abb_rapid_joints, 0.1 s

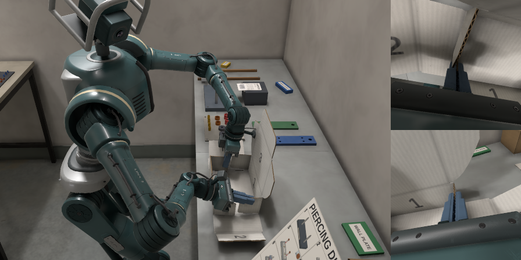R joints 51 52 -99 121 -28 -71 105, 471 -181 65, 94 4 -35, 4 -100 -2, 2. L joints 78 19 -99 89 88 -80 70, 413 42 38, -18 0 -98, 0 -100 0, 2. Torso joints 389. Base. Camera 291 -1036 889, 1 84 -55, 100 -1 0
T_ROB_R: MoveAbsJ [50.5,51.8,-99.0,120.8,-27.7,-71.0,104.9], vmax, fine, tool0;
T_ROB_R: g_MoveTo 2.1;
T_ROB_L: MoveAbsJ [77.6,19.5,-99.4,89.2,88.1,-79.6,69.9], vmax, fine, tool0;
T_ROB_L: g_MoveTo 2.5;
Set_torso [388.6];
Set_base [0.0,0.0,0.0];

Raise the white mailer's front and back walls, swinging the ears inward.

T_ROB_R: MoveAbsJ [50.0,51.8,-99.2,121.0,-28.7,-70.7,105.5], vmax, fine, tool0;
T_ROB_R: g_MoveTo 0.2;
T_ROB_L: MoveAbsJ [77.5,19.4,-99.8,89.5,87.2,-79.1,71.0], vmax, fine, tool0;
T_ROB_L: g_MoveTo 0.0;
Set_base [-0.1,-0.1,0.0];
